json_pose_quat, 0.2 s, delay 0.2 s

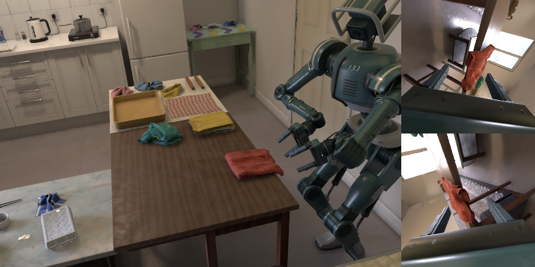R 347 -63 794, 89 18 -42, -43 0 -90, 85. L 350 68 795, 90 -17 -41, 41 -1 91, 86. Base. Camera 972 1217 1656, -16 -86 -48, -97 23 -9
{"right": {"position": [0.347, -0.063, 0.794], "rotation": [0.430, -0.629, 0.562, -0.324], "gripper": 0.085}, "left": {"position": [0.350, 0.068, 0.795], "rotation": [0.431, 0.628, 0.556, 0.331], "gripper": 0.086}, "base": [0.000, 0.000, 0.000]}

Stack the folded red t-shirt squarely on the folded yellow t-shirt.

{"right": {"position": [0.356, -0.064, 0.791], "rotation": [0.430, -0.629, 0.561, -0.324], "gripper": 0.097}, "left": {"position": [0.358, 0.066, 0.791], "gripper": 0.097}}
